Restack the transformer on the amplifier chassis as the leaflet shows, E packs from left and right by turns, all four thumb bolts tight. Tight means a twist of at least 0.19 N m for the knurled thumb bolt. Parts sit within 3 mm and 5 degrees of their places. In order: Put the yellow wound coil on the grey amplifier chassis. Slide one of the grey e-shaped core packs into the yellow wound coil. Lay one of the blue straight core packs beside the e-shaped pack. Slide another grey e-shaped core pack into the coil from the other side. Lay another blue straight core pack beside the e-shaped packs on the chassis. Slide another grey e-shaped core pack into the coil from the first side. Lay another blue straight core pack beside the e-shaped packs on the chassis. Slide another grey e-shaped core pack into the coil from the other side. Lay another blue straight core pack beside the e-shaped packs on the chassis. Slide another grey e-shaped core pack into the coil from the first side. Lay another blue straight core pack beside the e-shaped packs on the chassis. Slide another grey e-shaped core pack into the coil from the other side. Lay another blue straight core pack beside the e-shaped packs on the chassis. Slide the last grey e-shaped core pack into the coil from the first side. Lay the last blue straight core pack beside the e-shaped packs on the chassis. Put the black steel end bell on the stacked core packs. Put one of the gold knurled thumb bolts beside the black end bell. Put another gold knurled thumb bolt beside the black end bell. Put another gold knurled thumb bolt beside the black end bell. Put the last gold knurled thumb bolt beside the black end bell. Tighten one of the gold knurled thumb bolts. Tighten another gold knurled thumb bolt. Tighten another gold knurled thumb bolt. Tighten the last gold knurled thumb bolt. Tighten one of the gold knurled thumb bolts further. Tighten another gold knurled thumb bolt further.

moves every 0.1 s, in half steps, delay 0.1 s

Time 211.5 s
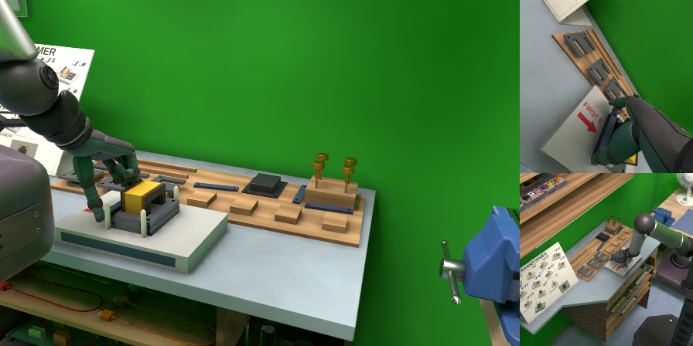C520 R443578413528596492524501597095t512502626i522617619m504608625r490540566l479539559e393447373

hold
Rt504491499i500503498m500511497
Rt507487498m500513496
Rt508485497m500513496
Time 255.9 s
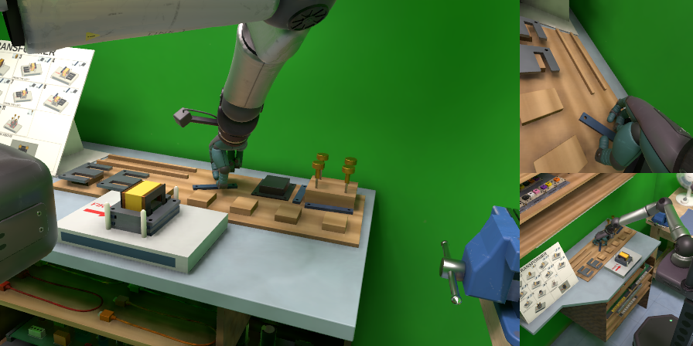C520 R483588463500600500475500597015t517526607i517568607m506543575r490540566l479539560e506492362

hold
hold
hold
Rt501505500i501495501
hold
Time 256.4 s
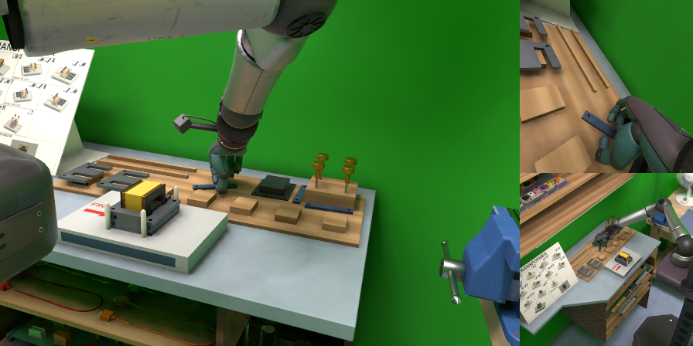C520 R483590463500600500475500597015t517526607i517568607m506543575r490540566l479539560e506493362

hold
Ri500495500
R501502498t500501500i500495500
Rt499497500i500495500
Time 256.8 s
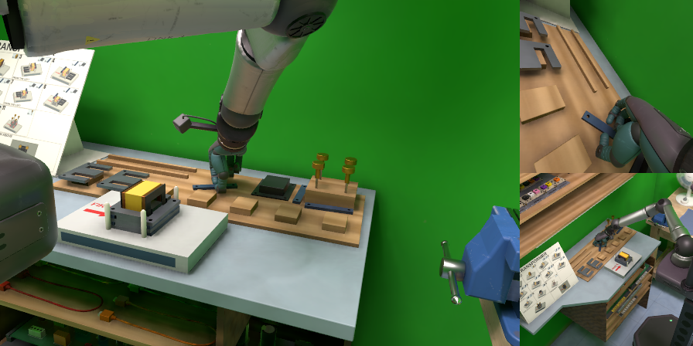C520 R483590463499600500475500597008t518531607i518563608m506543575r490540566l479539560e506493362

R501500498i500495500
Rt500501499i500499499m500500499l500500499
Rt501505498i501498498m500500497r500500498l500500498
Rt501507497i501497497r500500497l501500497
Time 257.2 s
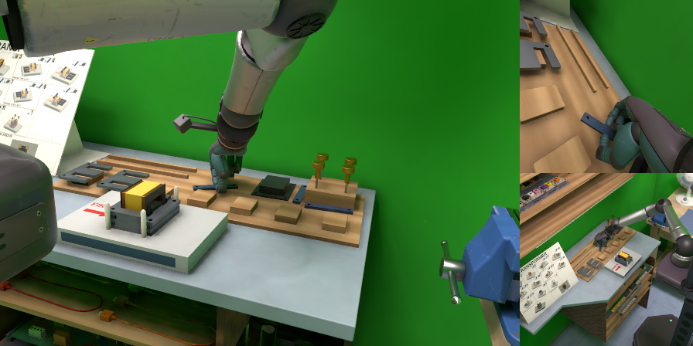C520 R483590463499600500475500597007t517529606i518558607m506543574r490540566l479539560e506493362

R498500499i501496498m500500497r500500497
Rt500505498i501494498m500500497r500500497l501501497
R498500499m500500497r500500497
Rm500500497r500500497l500500498
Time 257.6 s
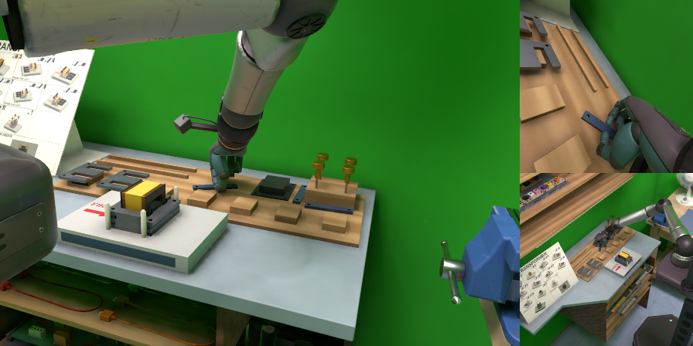C520 R483591463499600500475500597004t518532606i519559607m506544571r490540563l479539557e506493362

Rm500500497r500500497l500500498
hold
R499490497500498500500m500500497r500501497l500501498
R497474497500496500500
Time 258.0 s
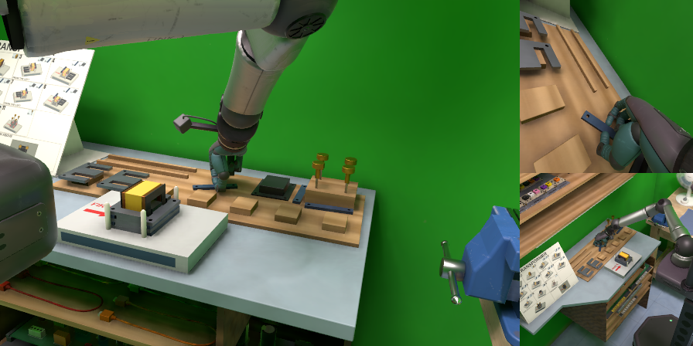C520 R483590463499600500475500597004t518533606i519559607m506544567r491540560l479540554e506493362

R495456490500482500500i501493497m500500497l500501498
R491444478500460500500m500501498r499501498
R488450466500440500500
R486470459500426500500
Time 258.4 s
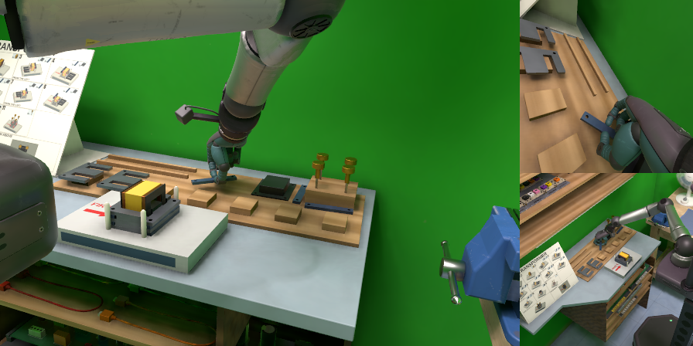C520 R482585462500600500465500594004t518533606i519559608m506544564r490541557l479541552e508493359

R484488459500420500500
R482496458499418502500m500501499r500502499l500501499e499568504
R482500458499418502500
R482504458499420502500
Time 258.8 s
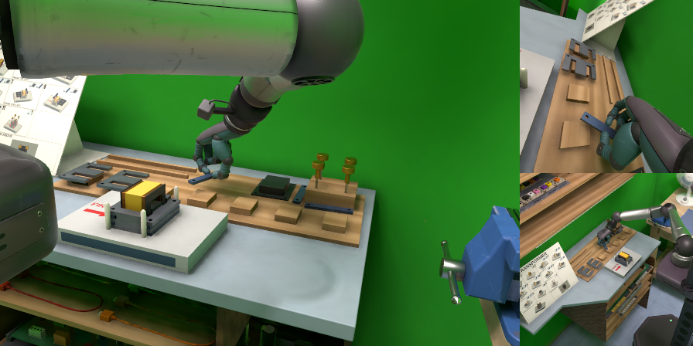C520 R480581455500600500426500568004t518533606i519559608m506545563r490542556l478541551e511505354

R487514464500432500500
R491528476500454500500
R494534485498476499500
R498526493
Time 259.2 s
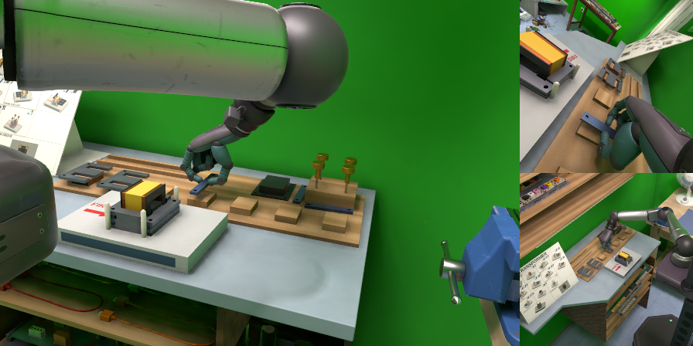C520 R477583449500600500405500531005t518533606i519559608m506545562r490543556l478542550e508511358

R499514497
hold
hold
Rt499503499i500495498
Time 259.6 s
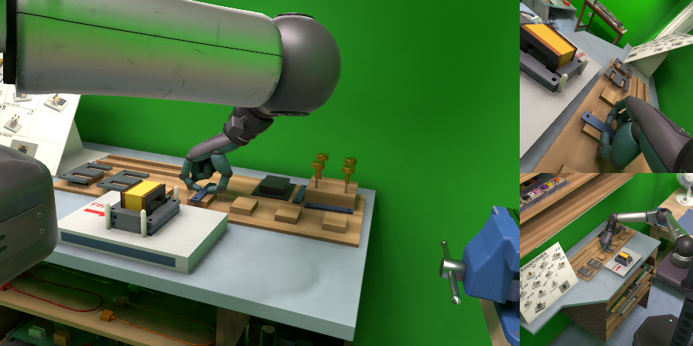C520 R477587448500600499404500528005t518533606i519559608m506545562r490543556l478542550e507512359

Rt500501499i500498499
Rt500499500i500501500
Rt500497500i500503500
Rt500494501i500505500
Rt499492500i499509500m500499505r500498504l500498504
Rt499492500i498510500m500499506l500499503
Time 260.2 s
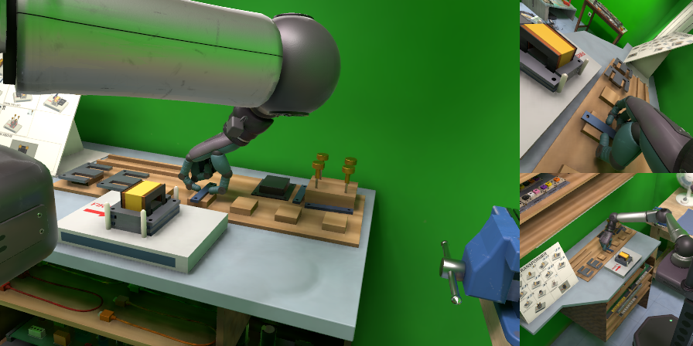C520 R477587448500600499404500528010t518529606i519562607m506545562r490543556l478542551e507512359

Rt499494500i498508500m500500506r500498507l501498506
Rm500500506l500499502
Rt500501500i500500501m500499506r500499506l501499505
Rt500508498i501493498m500499503r500500502l501500502
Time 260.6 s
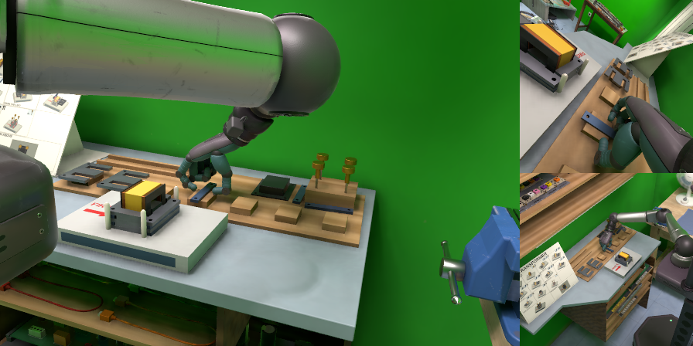C520 R477587448500600499404500528021t517522606i517571607m506544571r490540563l478540556e507512359

Rt501514496i502487496m500500498r500501498l501500500
Rt501517494i503484493m500500497r500500497l501500498
Rt501510497i501491497m500500497r500500497l500500498
Rt500493502i499508504m500500502r500499503l500500502
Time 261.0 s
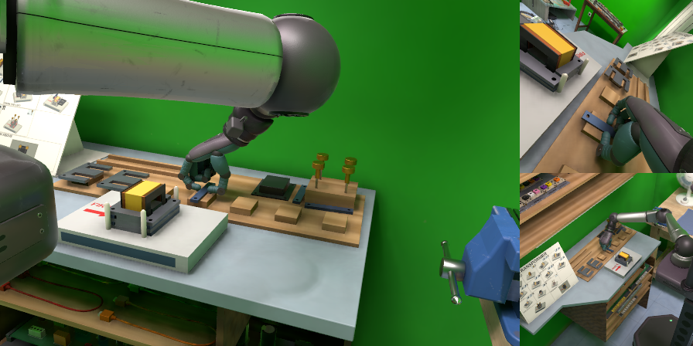C520 R477587448500600499404500528005t517532604i518561604m506544570r490541562l479539556e507512359

Rt499491503i498509504r500500504
R496500499t499490503i498510504
Rt500496501i499504501m500500503l500500502
Rt501500500
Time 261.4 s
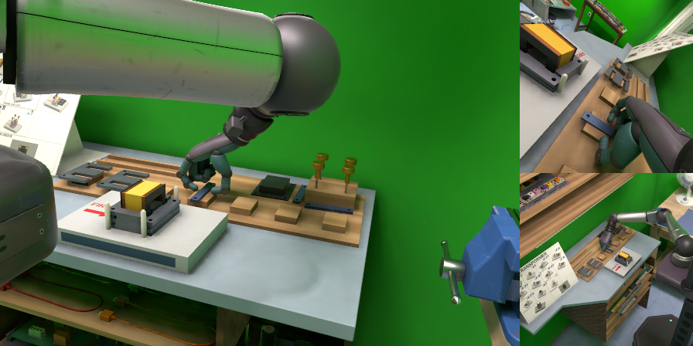C520 R477587448500600499404500528017t517524607i517568607m506544572r490540566l479539559e507512359

Ri500501501
hold
Rt500501500
hold
R499492497500506500500
R497478497500516500500e510492482
R497468495500538500500
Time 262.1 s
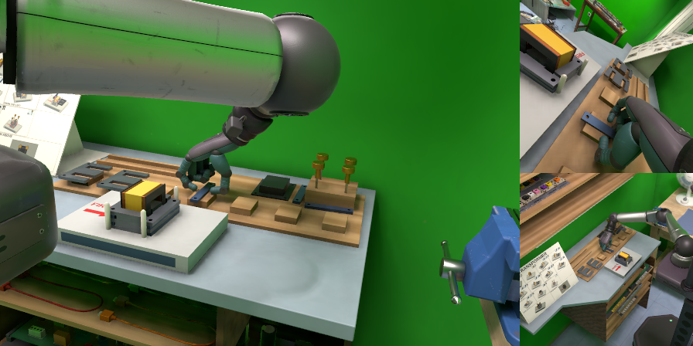C520 R477587448500600499404500529016t518526607i517569608m506544574r490540566l479539560e508512359

R498468493503564499500i500499500
R499474489503588499500
R499478489503598499500i500499499e524408441
R497480489502596501500e506384470
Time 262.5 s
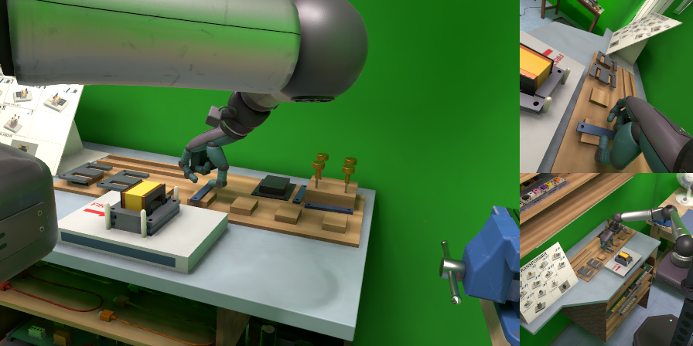C520 R477582447501600499419501559016t518526607i517569608m506544574r490540566l479539560e512505350

R497484491502586501500e482364502
R494484492502576501500e451340538
R494488494502566501500e409324575
R494488494501556503500e369326600
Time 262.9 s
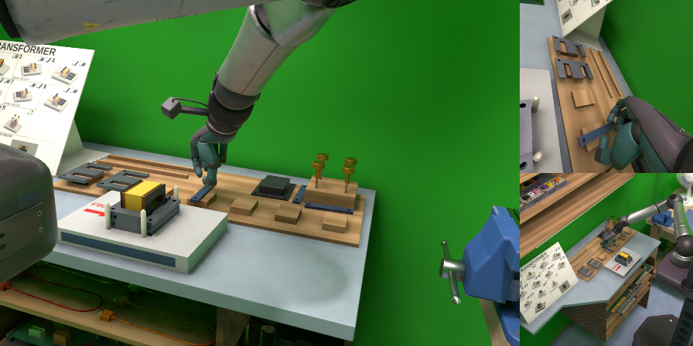C520 R477579446501600499462501593015t518526607i517568607m506544574r490540566l479539560e510482349

R496488494501546503500
R499486496502542501500
R503484497500542500500e338420587
R505484497501542498500e364450566
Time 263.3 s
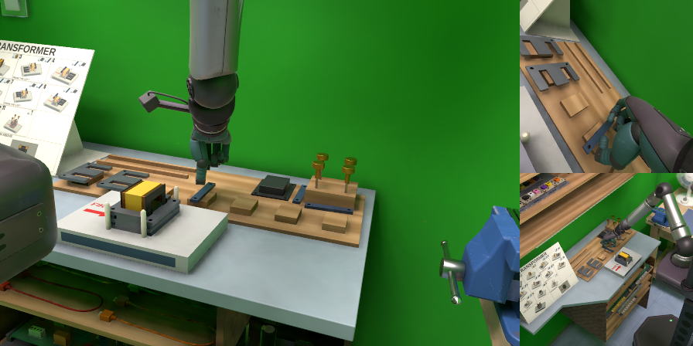C520 R475578445499600500492500600015t518526607i517568607m506544574r490540566l479539560e485454367

R506490496501540498500e387470548
R504492495501532498500e407482538
hold
hold
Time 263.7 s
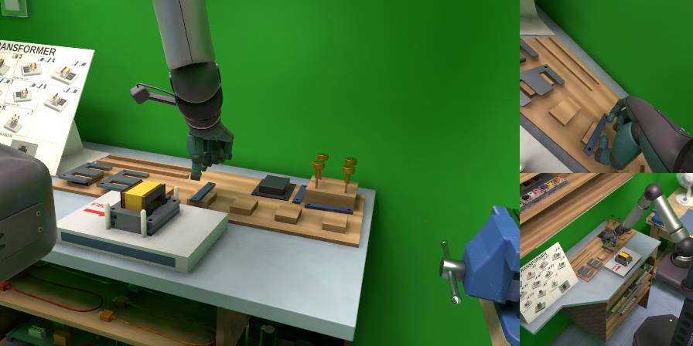C520 R476576444500600500516500599015t518526607i517568607m506544574r490540566l479539560e463446377

hold
hold
hold
Rt500500501i500501502
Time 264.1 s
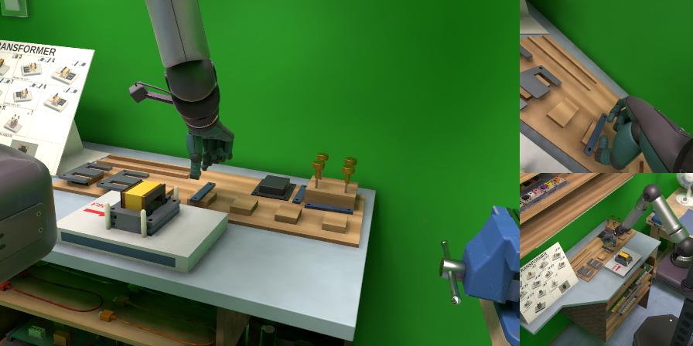C520 R476576444500600500519500598016t518526607i517568607m506544574r490540566l479539560e460446378

Rt500495508i500507510m499500509
Rt500482516i500521517m498510531
Rt500471516i502531514m499540547
Rt500469509i505528506m500553540
R501498498t498480502i506515500m502550520
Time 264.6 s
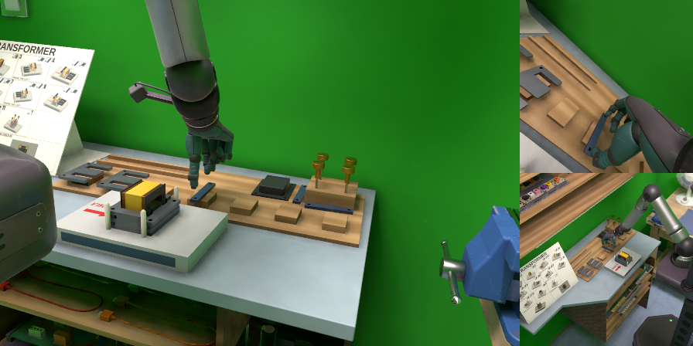C520 R476576444500600500519500598062t518503624i518596625m504565616r490540566l479539560e460446378

Rt498491499i505505499m502529503
Rt498496499m501514499
Ri501501500
Rm500502500
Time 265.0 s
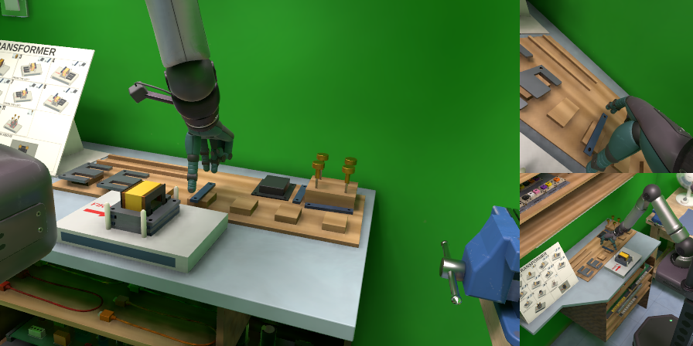C520 R476576444500600500519500598096t516489623i523605624m506605625r490540566l479539560e460446378

Rt499508501i499512495m498507499
Ri499510496
Rt500507501i499508496
Ri500505497
Rm499501500
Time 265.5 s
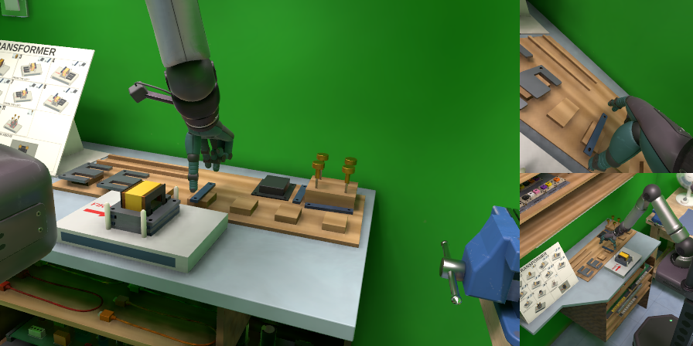C520 R476576444500600500519500598096t515496624i523615620m505612624r490540566l479539560e460446378

hold
Ri500501500
hold
hold
